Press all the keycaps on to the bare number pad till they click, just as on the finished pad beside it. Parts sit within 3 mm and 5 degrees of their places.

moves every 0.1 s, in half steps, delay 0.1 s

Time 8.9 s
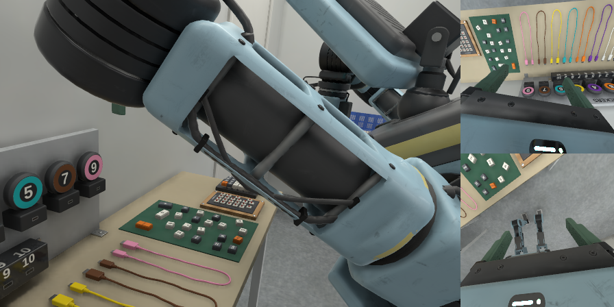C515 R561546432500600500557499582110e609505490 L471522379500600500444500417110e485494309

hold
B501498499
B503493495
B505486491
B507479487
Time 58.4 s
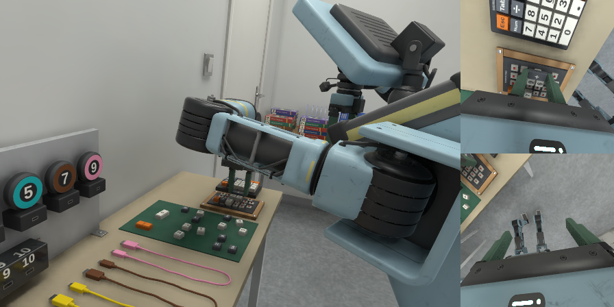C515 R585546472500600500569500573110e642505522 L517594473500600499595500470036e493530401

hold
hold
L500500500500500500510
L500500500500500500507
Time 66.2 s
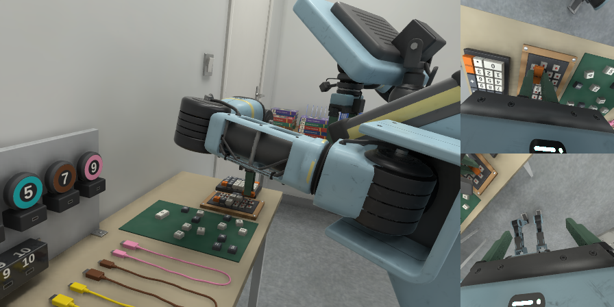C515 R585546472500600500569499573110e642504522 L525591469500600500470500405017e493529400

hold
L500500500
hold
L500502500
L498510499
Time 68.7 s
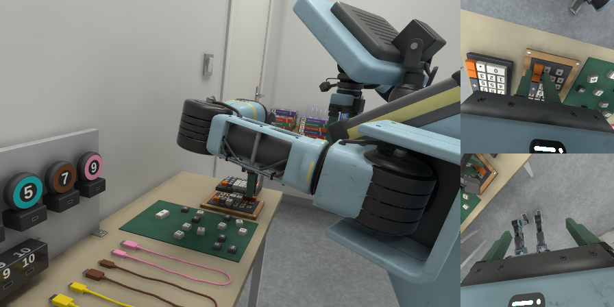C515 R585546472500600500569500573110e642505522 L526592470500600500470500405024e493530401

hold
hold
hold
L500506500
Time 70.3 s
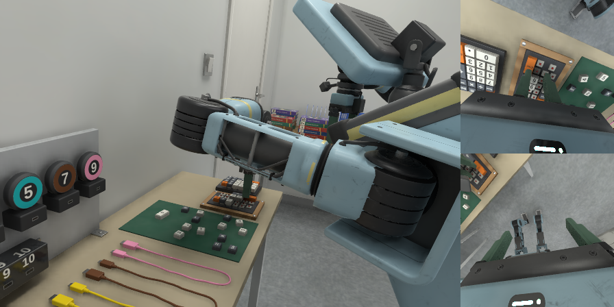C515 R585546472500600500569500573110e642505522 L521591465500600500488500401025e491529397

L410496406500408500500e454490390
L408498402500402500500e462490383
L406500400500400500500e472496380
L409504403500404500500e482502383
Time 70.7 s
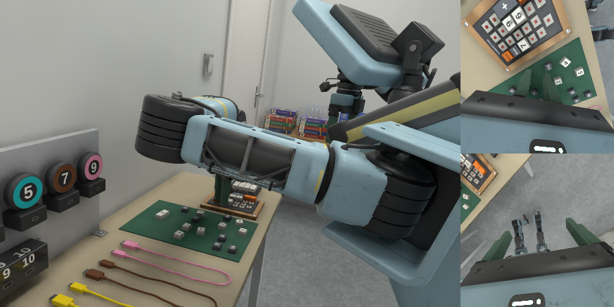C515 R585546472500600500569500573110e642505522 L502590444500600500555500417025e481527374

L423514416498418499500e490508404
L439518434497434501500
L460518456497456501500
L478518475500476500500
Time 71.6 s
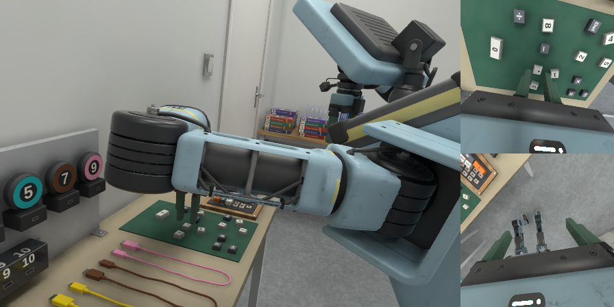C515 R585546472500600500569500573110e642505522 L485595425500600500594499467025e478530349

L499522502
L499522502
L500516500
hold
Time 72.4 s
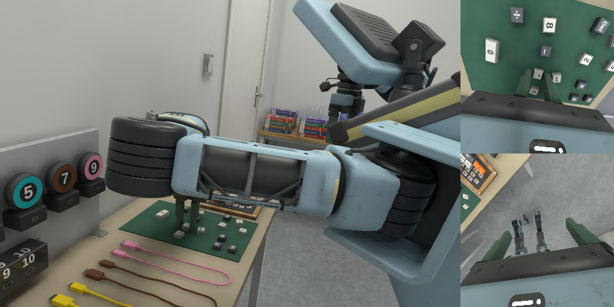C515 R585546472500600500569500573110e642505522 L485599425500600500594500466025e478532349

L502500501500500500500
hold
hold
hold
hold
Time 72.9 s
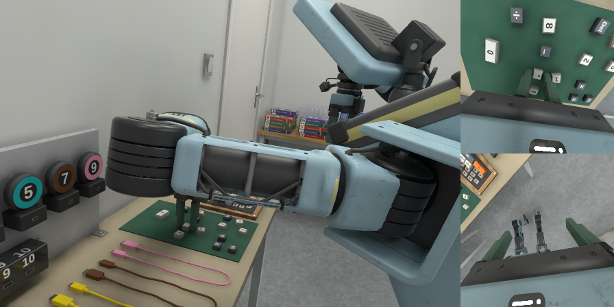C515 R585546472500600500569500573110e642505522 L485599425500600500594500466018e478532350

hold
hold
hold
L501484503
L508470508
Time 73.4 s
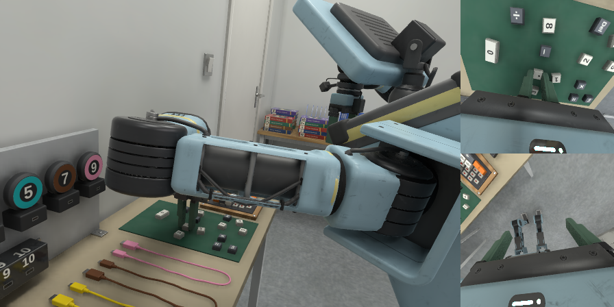C515 R585546472500600500569500573110e642505522 L485599425500600499594500466017e478532350

L524462524
Re502500501 L545464542e501476546
L567472562500498500500e505476572
L582484576e510484592
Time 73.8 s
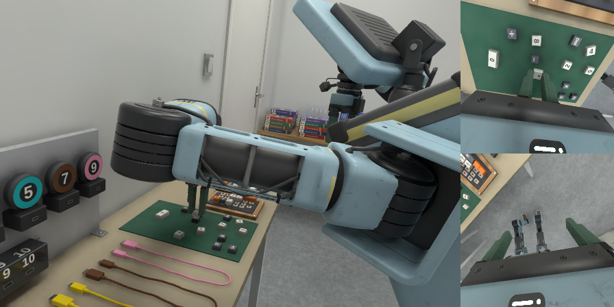C515 R585546472500600500569499573110e642505522 L492591432500600500594500467017e478528355

L587494580500498500500e515490596
L586498582e523492602
L587500580501496498500e531496603
L586502577e536496597
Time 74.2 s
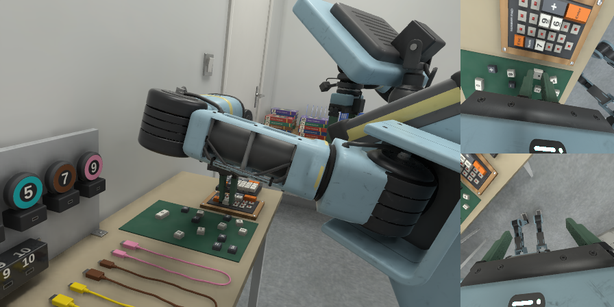C515 R585546472500600501569499573110e642505522 L511589450500600499595500468017e482525376

L573506567e535502583
L557506554502498501500
L537508534
L522506520
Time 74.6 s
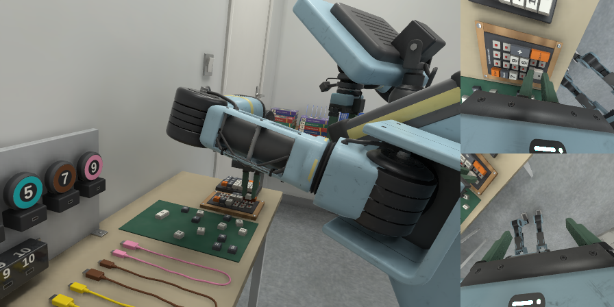C515 R585546472500600500569499573110e642505522 L525591463500600500595500470017e490525394

L509504508
hold
hold
hold
L498508499
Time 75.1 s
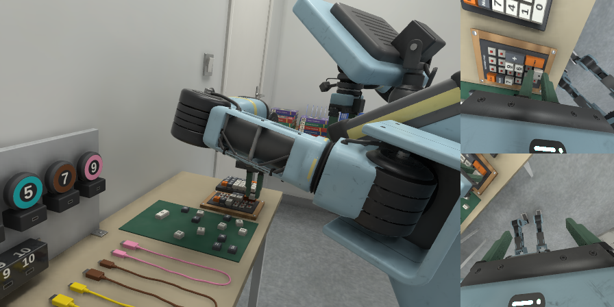C515 R585546472500600500569499573110e642505522 L527591465500600500595500470017e491526398

L498518499
L498518499
L500512500
hold
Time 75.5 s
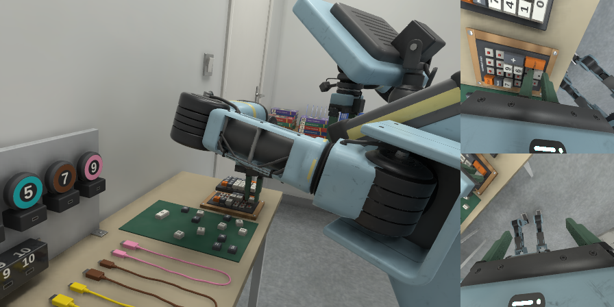C515 R585546472500600500569500573110e642505522 L527594464500600500595500470017e491527398

hold
hold
L500500500500500500510
L500500500500500500507
hold
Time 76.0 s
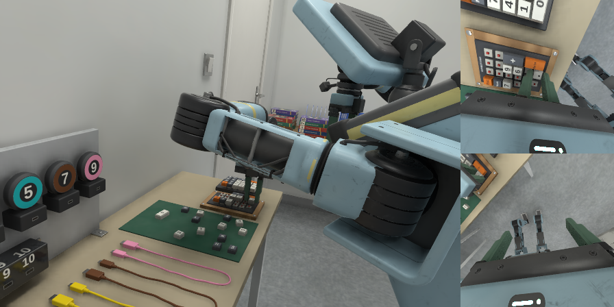C515 R585546472500600500569500573110e642505522 L527595464500600500595500470026e491528398

hold
L499496502
L501488503
L503484503
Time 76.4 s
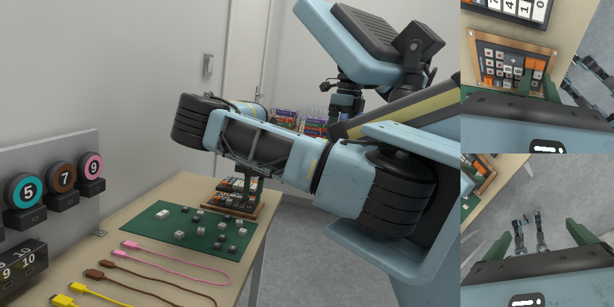C515 R585546472500600500569500573110e642505522 L527594465500600500595500470024e491528398

hold
hold
hold
L500500500500500500476
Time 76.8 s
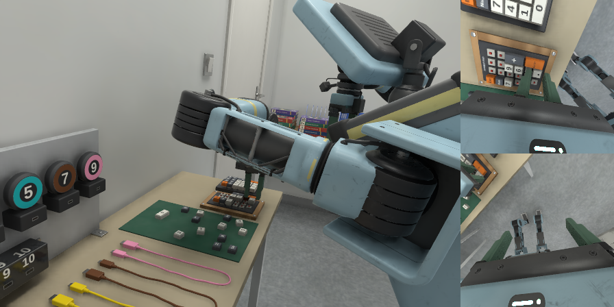C515 R585546472500600500569500573110e642505522 L527592465500600500595500470024e491527398

hold
hold
hold
L500506500
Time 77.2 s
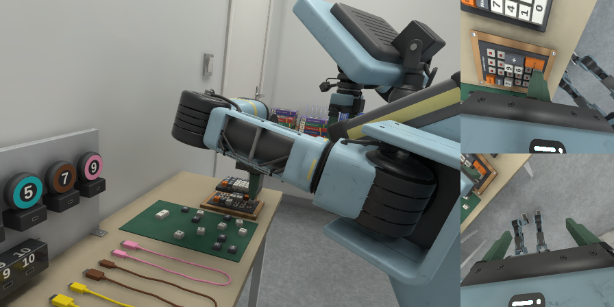C515 R585546472500600500569500573110e642505522 L527592465500600500595500470000e491527398

L500516500
L500524500
L498530499
L498534499
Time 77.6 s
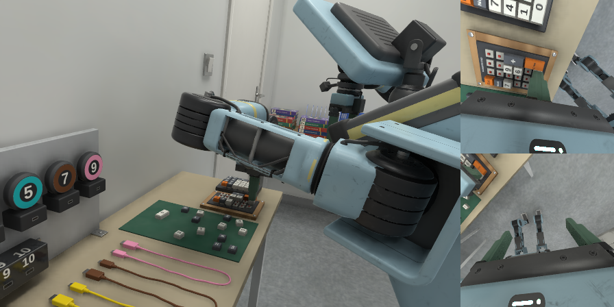C515 R585546472500600501569499573110e642505522 L527594465500600501595501470000e491528398

hold
hold
L498512499
L497494497498500499525
L485486485498502499500
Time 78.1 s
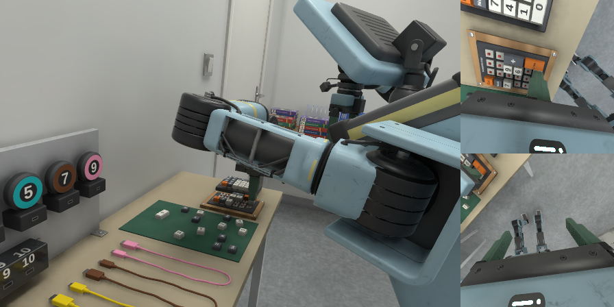C515 R585546472500600500569500573110e642505522 L527594465500600500595500470000e491528398

L471480467
L450484445500504500500e467486437
L433490429500508500500e462488413
L423496418500508500500
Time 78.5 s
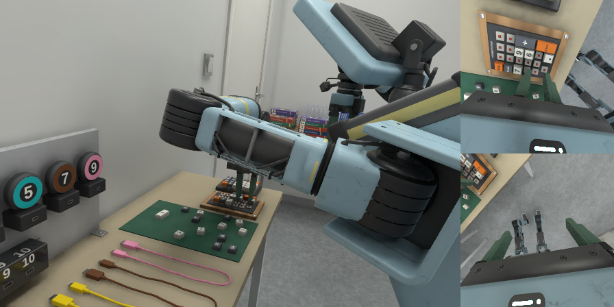C515 R585546472500600500569500573110e642505522 L519590456500600500595500468025e487526390

L420498414500508500500
L417500411500508500500
L417500411500508500500
L417502411498508499500e491504391
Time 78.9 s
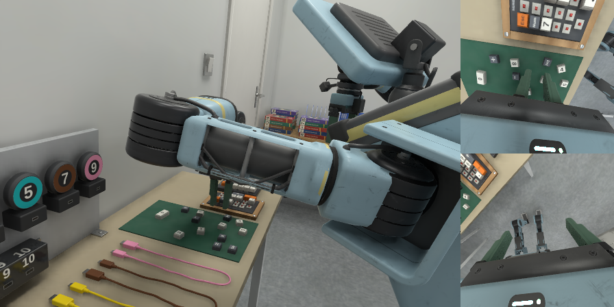C515 R585546472500600500569500573110e642505522 L501590437500600500592500462025e480526367

L420506414498506499500e499502399
L433512429499506502500
L447518442499506502500
L464518462
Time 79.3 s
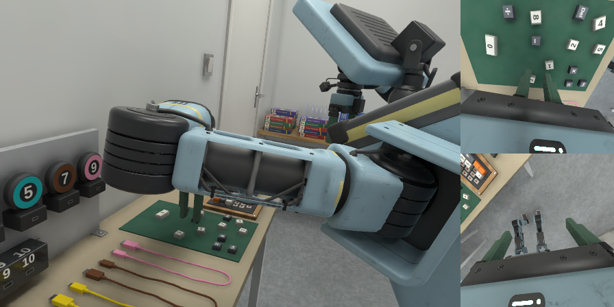C515 R585546472500600500569500573110e642505522 L486592420500600500590500457025e479528345

L478516480
L492510492
L499504497
hold
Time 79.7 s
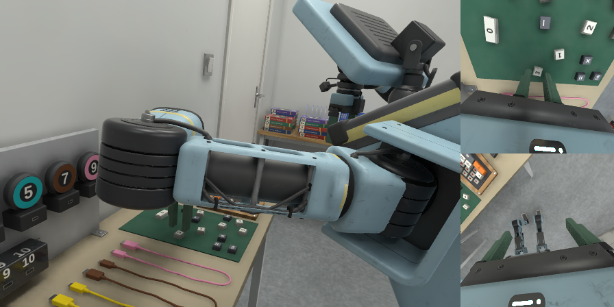C515 R585546472500600500569500573110e642505522 L482595416500600500590500456025e479531339

hold
L500510500
L500520500
L500520500
L500514500
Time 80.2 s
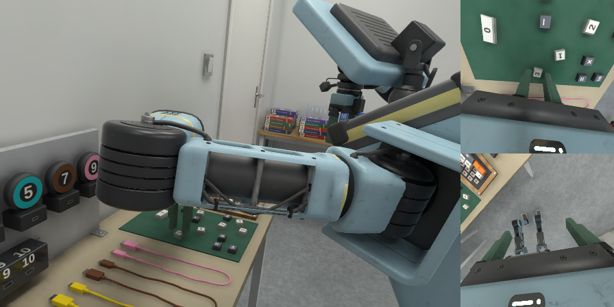C515 R585546472500600500569500573110e642505522 L482597415500600500590500456025e479531340

hold
hold
L500500500500500500475
hold
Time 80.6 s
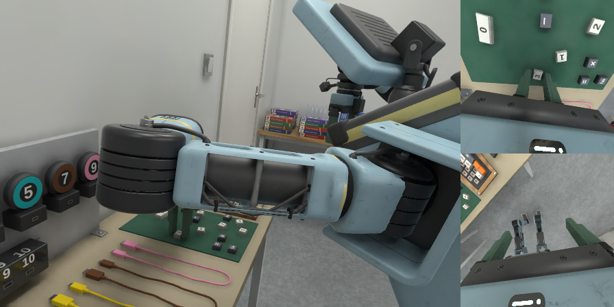C515 R585546472500600500569500573110e642505522 L482599415500600500590500456025e479532340

hold
hold
hold
hold
L503486503
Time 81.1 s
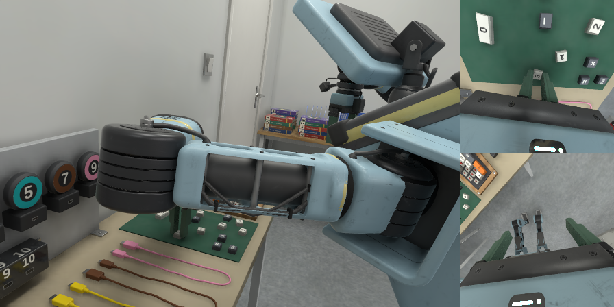C515 R585546472500600500569500573110e642505522 L482599415500600500590500456017e479532340

L509470510
L524466530500498500500
L539464550500496500500
L530478537e499482543
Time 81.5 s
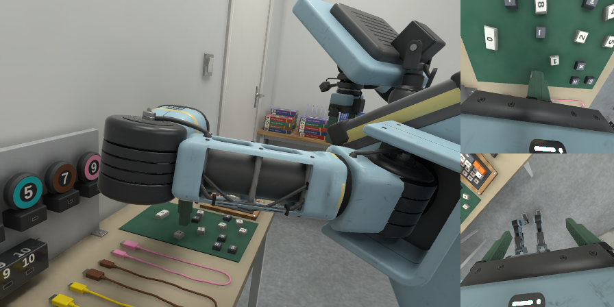C515 R585546472500600501569499573110e642505522 L485592420500600500590500457000e479530342

hold
hold
L494504493500500500525
L490506489
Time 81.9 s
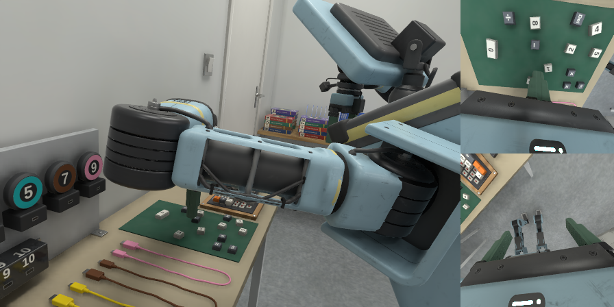C515 R585546472500600501569499573110e642505522 L488591423500600500591500458000e479528348

L483510479500502500500
L477514472
L477514472500502500500
L482512477500502500500
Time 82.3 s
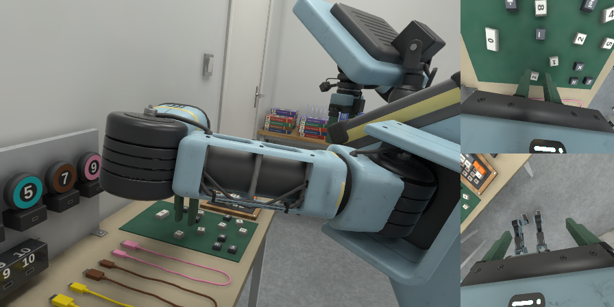C515 R585546472500600500569500573110e642505522 L484593418500600500590500457025e479529343

L489508486
L494504493
L497502497
hold
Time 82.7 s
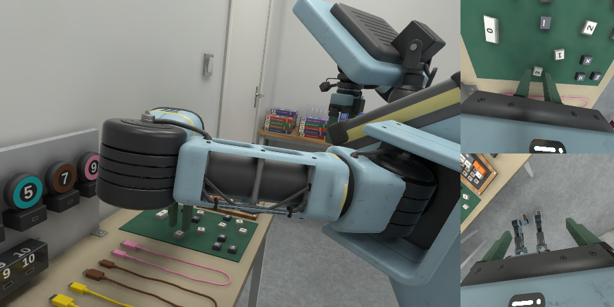C515 R585546472500600500569500573110e642505522 L482595416500600500590500457025e479531340

hold
hold
L502510501
L502520501
L502520501
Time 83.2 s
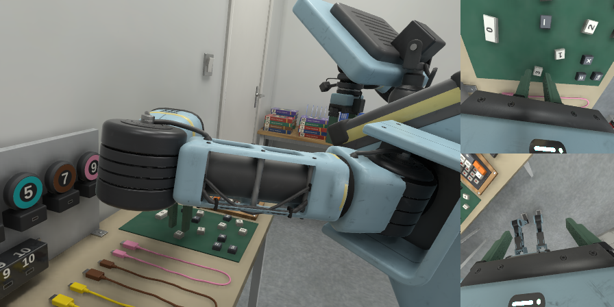C515 R585546472500600500569500573110e642505522 L482596415500600500590500457025e479531340

L500514500
L500508500
hold
hold
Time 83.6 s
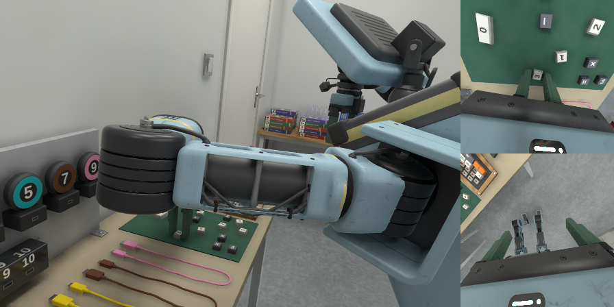C515 R585546472500600500569500573110e642505522 L482599416500600499590500457025e479533340

L500500500502500501475
hold
hold
hold
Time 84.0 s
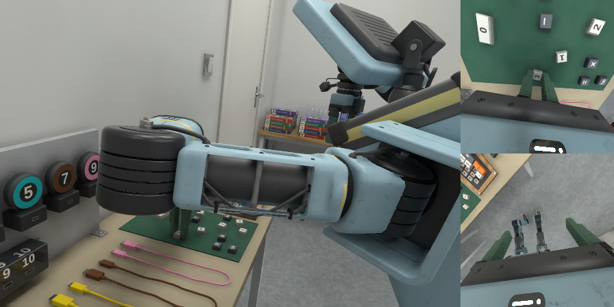C515 R585546472500600500569500573110e642505522 L482599416499600500590501457017e479533340

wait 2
L503484503
L507470510
L524464530500498500500e497478531
L546464553498496499500e497474557
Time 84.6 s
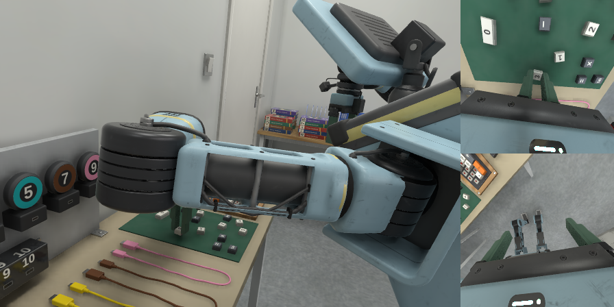C515 R585546472500600500569499573110e642505522 L482596416499600500590501457017e479531340

L566472579498492499500e496478588
L577484597501492498500e502482610
L583492604500492500500
L585496605502492501500
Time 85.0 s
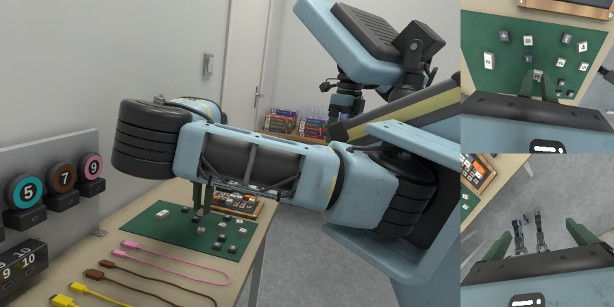C515 R585546472500600500569499573110e642505522 L495590432500600500592500461017e479527358

L587502604502492501500
L583504600501492498500e536500616
L571506586501492498500e540498598
L557506569502494501500
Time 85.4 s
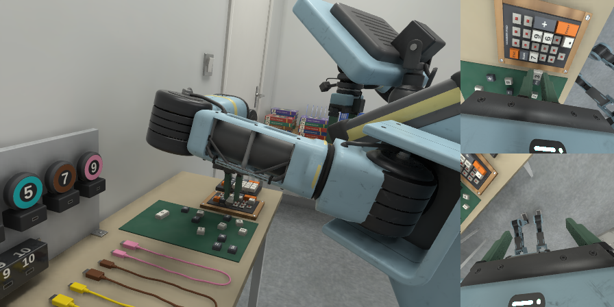C515 R585546472500600501569499573110e642505522 L513590455500600499594500467017e485526385

L535506544502496501500
L519506526
L509504510
hold
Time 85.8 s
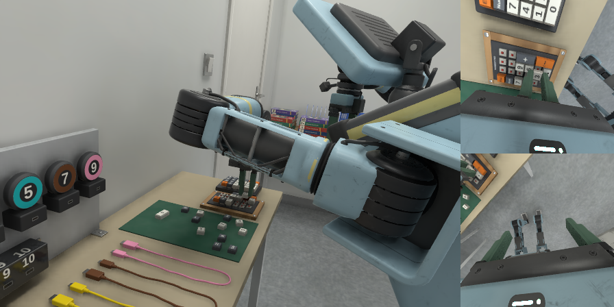C515 R585546472500600500569499573110e642505522 L522591466500600500595500470017e491526397

L500500500
hold
hold
L498506499
L498512499
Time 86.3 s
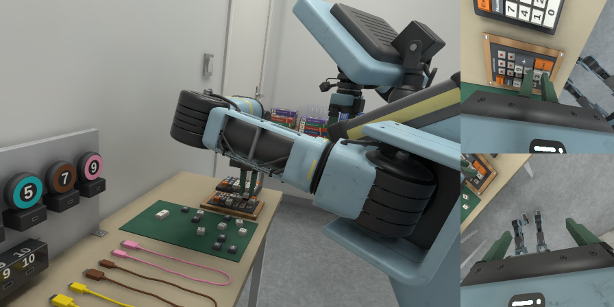C515 R585546472500600500569500573110e642505522 L523591466500600500595500470017e491526397

L498512499
L499506502
L500502500
hold
